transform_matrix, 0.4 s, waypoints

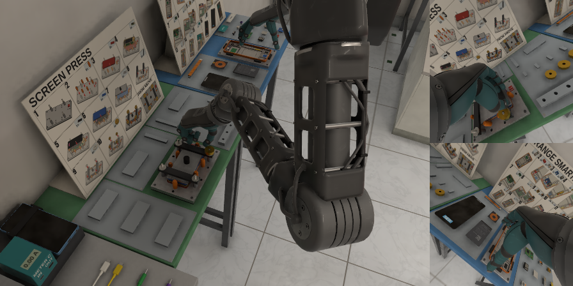R 158 -340 91, 0 0 -100, 100 0 0, 96, tips 15 -12 123, 21 106 124, 4 106 125, -13 107 122. L 254 107 62, 0 0 -100, -98 19 0, 26, tips 15 -30 123, 23 -70 125, 7 -71 125, -10 -40 66. Base. Camera 83 781 801, 13 -67 -73, -98 -21 2
right matrix: 0.000 1.000 -0.003 0.158 1.000 0.000 0.001 -0.340 0.001 -0.003 -1.000 0.091; gripper: 0.096; thumb: 0.015 -0.012 0.123; index: 0.021 0.106 0.124; middle: 0.004 0.106 0.125; ring: -0.013 0.107 0.122
left matrix: -0.193 -0.981 0.000 0.254 -0.981 0.193 0.000 0.107 0.000 0.001 -1.000 0.062; gripper: 0.026; thumb: 0.015 -0.030 0.123; index: 0.023 -0.070 0.125; middle: 0.007 -0.071 0.125; ring: -0.010 -0.040 0.066
base: 0.000 0.000 0.000

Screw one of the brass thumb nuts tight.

right matrix: 0.000 1.000 -0.003 0.158 1.000 0.000 0.002 -0.339 0.002 -0.003 -1.000 0.091
left matrix: -0.192 -0.981 -0.003 0.228 -0.981 0.192 0.002 0.121 -0.001 0.003 -1.000 0.061; gripper: 0.035; thumb: 0.017 -0.020 0.125; ring: -0.010 -0.040 0.065
